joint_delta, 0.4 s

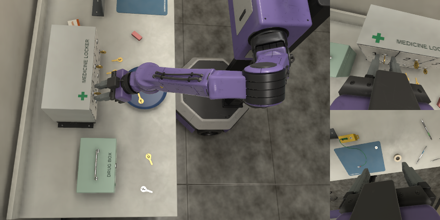R joints 152 0 -30 86 38 -82 -8, 507 -428 236, 0 0 -100, 0 -100 0, 94. L joints 153 35 8 114 41 22 -85, 614 308 153, 77 -2 -64, -3 -100 0, 32. Torso joints 727. Camera 503 653 1090, -11 -29 -95, -99 3 10

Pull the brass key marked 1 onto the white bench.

L502502499503498501500468
